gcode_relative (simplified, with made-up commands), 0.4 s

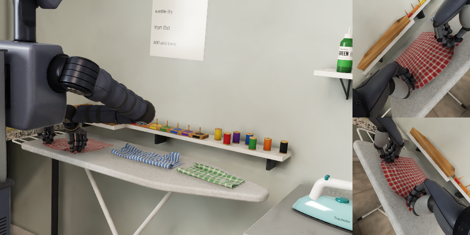R 390 97 892, 9 5 -99, 89 44 11, 0, tips 16 48 120, 20 57 124, 4 57 123, -12 56 122, -28 58 109. L 406 270 893, 10 -3 -99, -94 31 -10, 0, tips 16 -46 121, 21 -58 125, 4 -55 123, -13 -56 122, -28 -57 109. Base. Camera -926 -1121 1403, 86 47 -19, 49 -87 7

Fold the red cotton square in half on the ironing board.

T1 G91 G1 X-0.1 Y1.3 Z-0.6 A0.1 B-0.3 C0.2 S0.0
T1 M100 (thumb) 1.1 7.4 -5.9
T1 M100 (index) -0.2 -4.9 -2.5
T1 M100 (middle) 0.2 -3.4 -1.2
T1 M100 (ring) 0.0 -2.2 0.0
T1 M100 (little) 0.1 -2.6 0.0
T2 G91 G1 X-0.4 Y-0.9 Z0.5 A-0.1 B-0.3 C0.0 S0.0
T2 M100 (thumb) 1.5 -9.5 -7.1
T2 M100 (index) -0.4 6.9 -3.4
T2 M100 (middle) 0.8 3.9 -1.7
T2 M100 (ring) 0.0 1.7 0.0
T2 M100 (little) -0.1 2.5 0.0
